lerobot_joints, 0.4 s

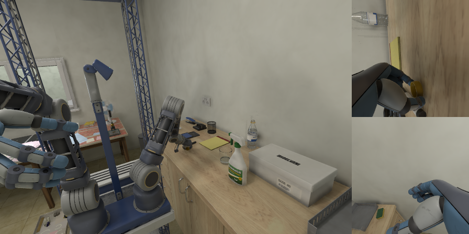R joints 8 -1 -3 75 51 73 25, 626 -38 1453, 0 89 -45, 97 -12 -22, 74, tips 13 -4 105, 18 82 106, 3 83 105, -11 83 102. L joints 106 36 -35 123 -57 -43 -4, -132 544 925, -54 20 -82, -34 -94 0, 14, tips 12 -21 104, 13 -58 106, 5 -37 54, -8 -34 49. Torso joints 525. Camera 882 20 1540, -87 39 -30, 43 90 -9
{"right_j1.pos": 8.2, "right_j2.pos": -1.4, "right_j3.pos": -3.1, "right_j4.pos": 75.1, "right_j5.pos": 51.2, "right_j6.pos": 73.0, "right_j7.pos": 24.6, "right_grip.pos": 92, "right_thumb_x.pos": 12.7, "right_thumb_y.pos": -4.2, "right_thumb_z.pos": 104.6, "right_index_x.pos": 17.6, "right_index_y.pos": 81.8, "right_index_z.pos": 105.8, "right_middle_x.pos": 3.3, "right_middle_y.pos": 83.4, "right_middle_z.pos": 105.4, "right_ring_x.pos": -10.5, "right_ring_y.pos": 83.3, "right_ring_z.pos": 102.4, "left_j1.pos": 106.4, "left_j2.pos": 35.8, "left_j3.pos": -35.4, "left_j4.pos": 123.0, "left_j5.pos": -56.6, "left_j6.pos": -42.8, "left_j7.pos": -4.1, "left_grip.pos": 18, "left_thumb_x.pos": 12.0, "left_thumb_y.pos": -20.9, "left_thumb_z.pos": 104.3, "left_index_x.pos": 13.0, "left_index_y.pos": -58.4, "left_index_z.pos": 105.5, "left_middle_x.pos": 5.3, "left_middle_y.pos": -37.2, "left_middle_z.pos": 53.7, "left_ring_x.pos": -8.5, "left_ring_y.pos": -34.3, "left_ring_z.pos": 48.9, "t1.pos": 524.5}

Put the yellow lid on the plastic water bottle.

{"right_j1.pos": 6.2, "right_j2.pos": -4.2, "right_j3.pos": -2.3, "right_j4.pos": 87.2, "right_j5.pos": 61.8, "right_j6.pos": 67.6, "right_j7.pos": 7.4, "right_grip.pos": 66, "right_thumb_x.pos": 12.7, "right_thumb_y.pos": 7.8, "right_thumb_z.pos": 104.5, "right_index_x.pos": 17.7, "right_index_y.pos": 73.6, "right_index_z.pos": 105.5, "right_middle_x.pos": 3.3, "right_middle_y.pos": 74.5, "right_middle_z.pos": 105.3, "right_ring_x.pos": -10.5, "right_ring_y.pos": 73.0, "right_ring_z.pos": 102.3, "left_j1.pos": 103.7, "left_j2.pos": 25.7, "left_j3.pos": -35.1, "left_j4.pos": 127.6, "left_j5.pos": -65.9, "left_j6.pos": -36.2, "left_j7.pos": 3.9, "left_grip.pos": 0, "left_thumb_x.pos": 13.0, "left_thumb_y.pos": -26.3, "left_thumb_z.pos": 103.3, "left_index_x.pos": 13.1, "left_index_y.pos": -51.4, "left_index_z.pos": 104.5, "left_middle_x.pos": 5.3, "left_middle_y.pos": -37.6, "left_middle_z.pos": 54.5, "left_ring_x.pos": -8.5, "left_ring_y.pos": -34.9, "left_ring_z.pos": 47.7, "t1.pos": 524.6}
